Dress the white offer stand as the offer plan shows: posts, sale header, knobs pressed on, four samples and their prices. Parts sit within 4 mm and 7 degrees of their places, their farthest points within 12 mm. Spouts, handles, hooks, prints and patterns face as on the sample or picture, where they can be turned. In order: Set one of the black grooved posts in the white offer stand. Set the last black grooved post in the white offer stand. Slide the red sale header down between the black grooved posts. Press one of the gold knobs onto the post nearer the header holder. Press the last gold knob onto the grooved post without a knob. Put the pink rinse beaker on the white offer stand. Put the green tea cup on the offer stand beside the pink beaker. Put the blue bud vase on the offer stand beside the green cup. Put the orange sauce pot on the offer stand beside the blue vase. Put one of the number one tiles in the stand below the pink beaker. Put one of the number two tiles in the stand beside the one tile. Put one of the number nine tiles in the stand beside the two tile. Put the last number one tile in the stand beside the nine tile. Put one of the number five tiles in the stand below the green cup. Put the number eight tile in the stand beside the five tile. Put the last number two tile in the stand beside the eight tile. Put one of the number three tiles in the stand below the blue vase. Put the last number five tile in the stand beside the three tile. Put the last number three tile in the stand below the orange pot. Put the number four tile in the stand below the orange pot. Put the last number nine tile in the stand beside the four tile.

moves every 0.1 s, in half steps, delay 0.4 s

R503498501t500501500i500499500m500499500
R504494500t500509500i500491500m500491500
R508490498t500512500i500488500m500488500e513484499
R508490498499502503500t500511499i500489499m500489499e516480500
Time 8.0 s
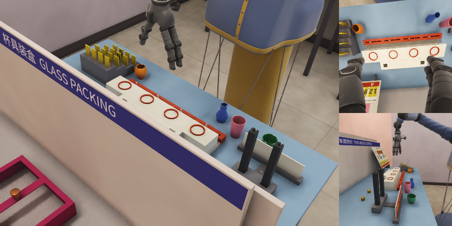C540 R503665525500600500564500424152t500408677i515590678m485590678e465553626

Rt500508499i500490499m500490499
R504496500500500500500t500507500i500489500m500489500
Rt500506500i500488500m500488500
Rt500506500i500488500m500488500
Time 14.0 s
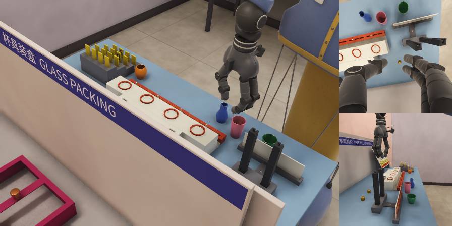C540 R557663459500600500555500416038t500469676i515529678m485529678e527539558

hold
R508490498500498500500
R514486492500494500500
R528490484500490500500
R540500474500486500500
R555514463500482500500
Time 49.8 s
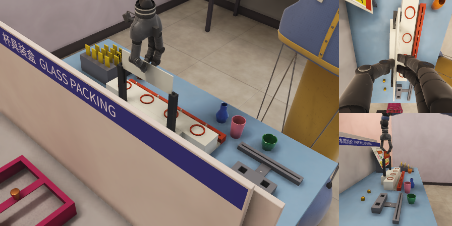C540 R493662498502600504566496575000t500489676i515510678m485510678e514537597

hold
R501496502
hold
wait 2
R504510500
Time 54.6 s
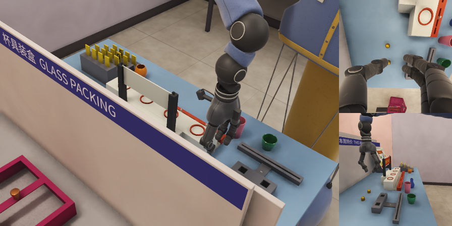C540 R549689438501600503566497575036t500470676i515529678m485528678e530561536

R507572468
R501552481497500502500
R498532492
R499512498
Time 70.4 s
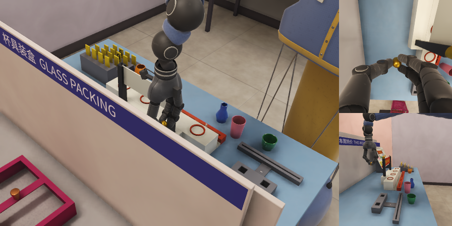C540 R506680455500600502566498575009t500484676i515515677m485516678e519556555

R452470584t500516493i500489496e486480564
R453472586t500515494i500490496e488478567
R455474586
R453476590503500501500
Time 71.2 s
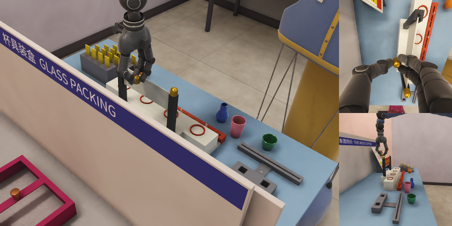C540 R484666492502600503566497575009t500483676i515515677m485516678e512543588

R477500553
R489506529
R497504511
hold
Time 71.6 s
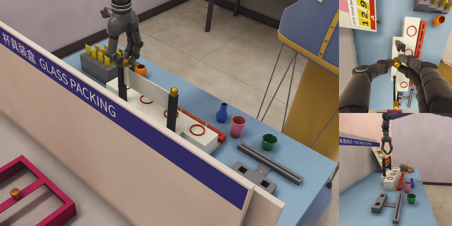C540 R474664511502600504566496575009t500484676i515514677m485516678e510541604

R503496501503500501500
hold
hold
hold
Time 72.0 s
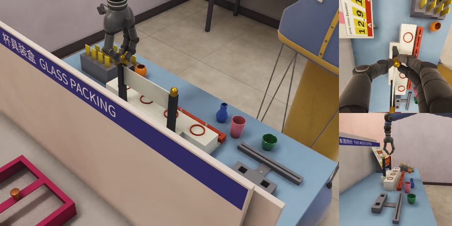C540 R471666517502600504566495575008t500484676i515514677m485516678e510542610

R502498499
R501500497
R502504496
R503506498
R504508500
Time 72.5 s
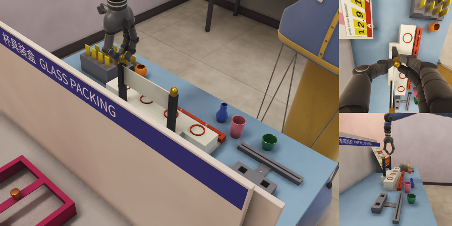C540 R471665517502600505566495575008t500484676i515514677m485516678e510542609

R503508501
R503508501
R503508501
R504508500m500484494
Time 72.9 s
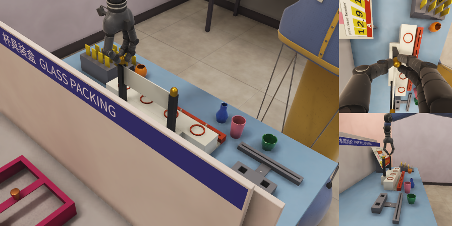C540 R471667517502600505566495575008t500484676i515514677m485516678e510542609

R503514501t500517492i500489496m500483493e490524499
R502516499t500520491i500487495m500481492e488528500
Rt500521490i500485494
hold
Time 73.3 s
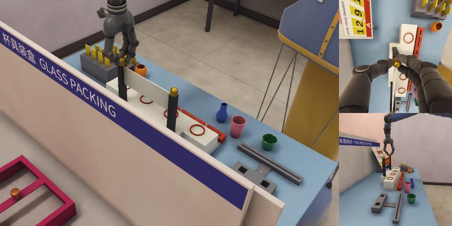C540 R471669517502600505566495575008t500484676i515513677m485516678e509544609

Rm500482493
R505514501500500500500
R504516502
R504520502
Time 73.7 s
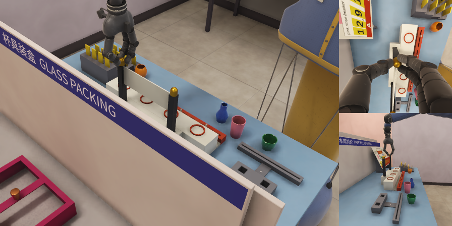C540 R470669517502600505566495575007t500485676i515513677m485516678e508546609

R504524500
R504528500
hold
R504526502
hold
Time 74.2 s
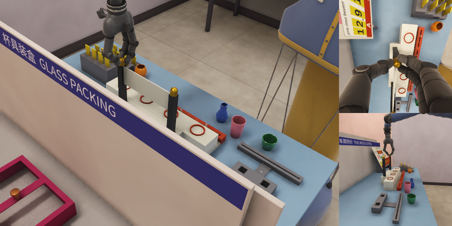C540 R470669517502600505566495575007t500485675i515513677m485516678e508546609

hold
R506514503t500510496i500493498m500490497
R506504503t500499500i500499500m500499500
R505502501t500499500i500501500m500501500
R505502501t500498500i500503500m500503500
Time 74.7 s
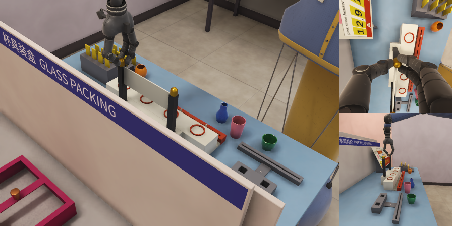C540 R470669517502600505566495575007t500485675i515513676m485516678e508546609

R508500502t500497500i500504500m500504500
R507496500t500501500i500501500m500500499
R504484500t500491500i500510501m500508500
R503470498t500493500i500507501m500505500
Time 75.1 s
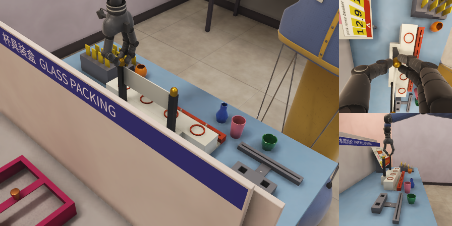C540 R470669517502600505566495575011t500483676i515514677m485518678e508546609

R508458498500504500500t500485501i500514501m500512501
R516454495498510501500t500482501i500519501m500517501
R534466491498516501500t500483500i500518500m500516500
R557482490500522500500t500490500e501496502
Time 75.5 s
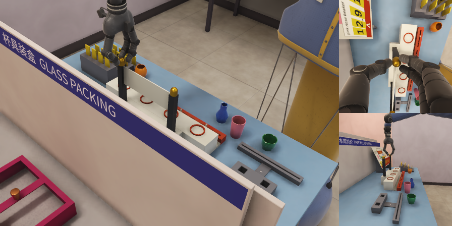C540 R471668517502600505566495575021t500478676i515520677m485523678e508545610

R578502487502530499500t500496500i500505500e498504501
R592512483500534500500e494514501
R597522483500536500500e490522499
R597526483500536500500
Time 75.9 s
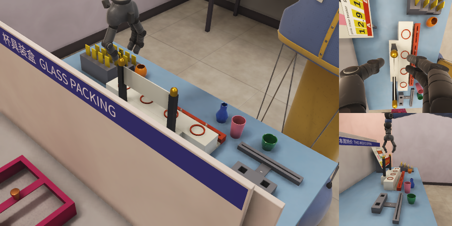C540 R476660516502600504572496569058t500458676i515539678m485540678e510542612

R595530484500536500500
R594532482500538500500
R594536482500538500500
R594536482500536500500e489528474
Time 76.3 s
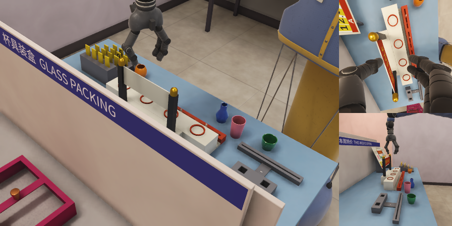C540 R495664512502600503588497548063t500457677i515542678m485542678e509543613

R595538484499538498500e490528471
R594538482499538498500e491530468
R590540484500536500500
R590540484500536500500
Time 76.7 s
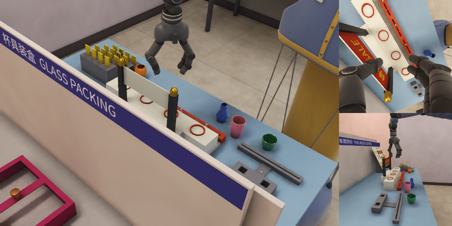C540 R515672508501600503598498522063t500457677i515542678m485542678e507548609

R592542483500538500500
R590542484498538501500
R590542484498536501500e498536448
R589544485499536498500e502536443
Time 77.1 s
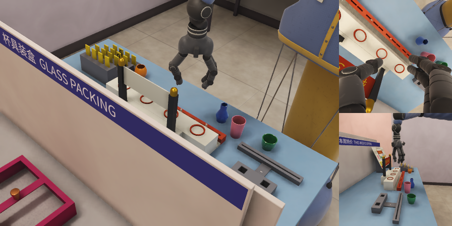C540 R534680504501600502600499494063t500457677i515542678m485542678e506554601

R588546484499536498500e505540437
R588548484500536500500
R581546485500536500500
R574544487498532501500
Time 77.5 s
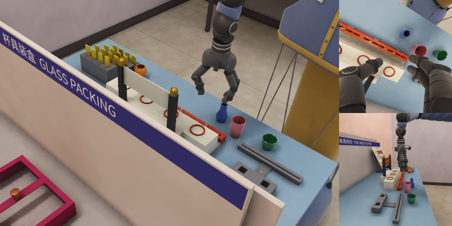C540 R554690501501600501594500466063t500457677i515542678m485542678e505561589

R552536493498524501500
R530524499500514500500
R514512501499508498500
hold
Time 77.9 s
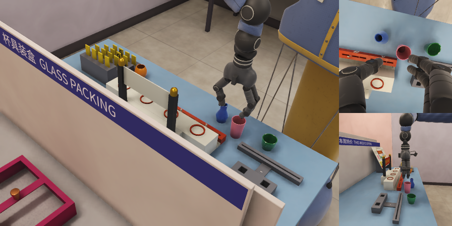C540 R572701497501600501581500442063t500457677i515542678m485542678e507569573

R502498499500500500500
hold
R502500499
R502508499
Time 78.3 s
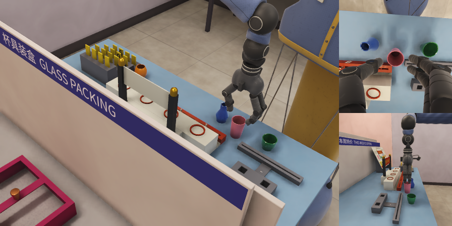C540 R577706497501600500575499434063t500457677i515542678m485542678e508575566

R503520501
R501534502500498500500e496524498
R501542502t500504500i500496500m500496500e497528495
R503536501t500505500i500495500m500495500
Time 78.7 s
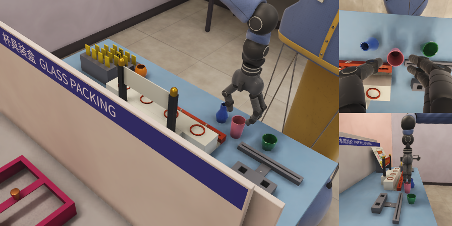C540 R577706496501600500575500434063t500457677i515542678m485542678e508576566

R504526500t500505500i500495500m500495500
R503514498t500505500i500495500m500495500
R502504499t500505500i500495500m500495500
R502500499t500505500i500495500m500495500
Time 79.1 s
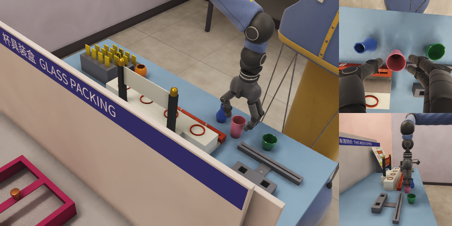C540 R577714497501600500576500435060t500458677i515541678m485541678e508580565

Rt500505500i500495500m500495500
Rt500505500i500495500m500495500
Rt500505500i500495500m500495500
R503496501t500501500i500499500m500499500
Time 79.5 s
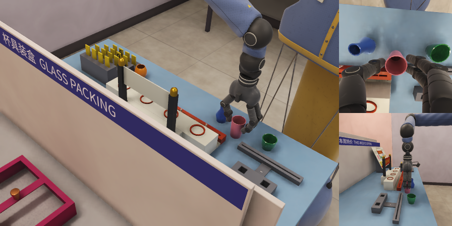C540 R577717497501600500576500435048t500464677i515535678m485535678e507583564

R503494501t500504498i500497499m500497499
R502484499t500508497i500495498m500495498
R501470497t500509497i500494498m500494498
R492448493t500508498
R478432490m500494499e501452525
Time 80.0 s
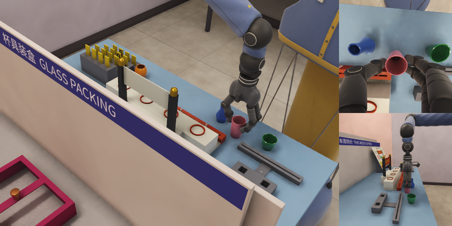C540 R577717497501600500576500435041t500468677i515531679m485532678e507583564

R457428481e500446532
R438430474e497452539
R424440468e498464536
R414450464e498474532
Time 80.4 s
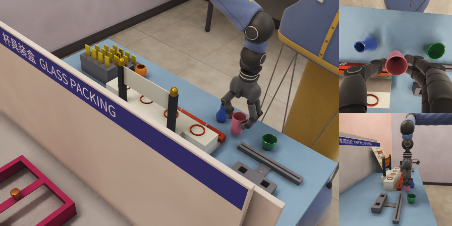C540 R576711496501600500576500435040t500469676i515531678m485531678e507579566

R412464461e499482522
R412474461
R426492469
R442506476
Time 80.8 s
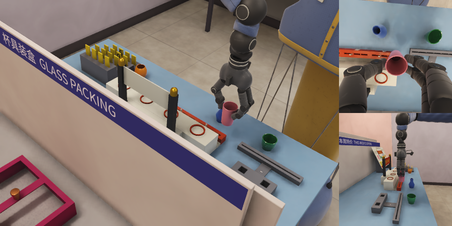C540 R563696491501600500576500435040t500469676i515531678m485531678e507568574

R466518485
R486520492
R498512497
hold
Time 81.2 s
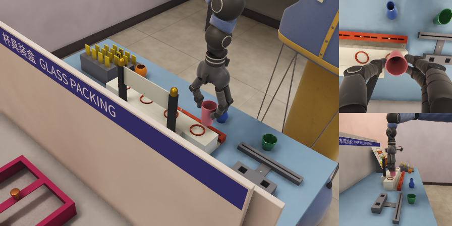C540 R544691484502600501576499435040t500469676i515531678m485531678e507565577

R504498500
hold
hold
R503502501
